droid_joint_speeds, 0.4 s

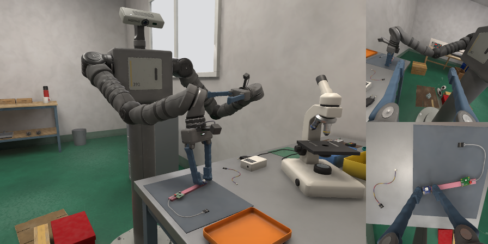R joints 50 -15 -12 57 137 121 -37, 680 -17 844, 18 5 -98, 26 -97 0, 30. L joints -2 40 21 113 -86 107 -87, 384 261 1067, 9 -99 -7, -99 -10 13, 124. Camera 1241 -382 1150, -87 46 -19, 47 88 0

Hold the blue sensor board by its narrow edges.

[-0.41, 0.09, -0.23, 0.90, -0.17, 0.12, 0.18, 0.76, 0.00, 0.00, -0.03, 0.48, -0.67, -0.61, 1.01, 0.00]
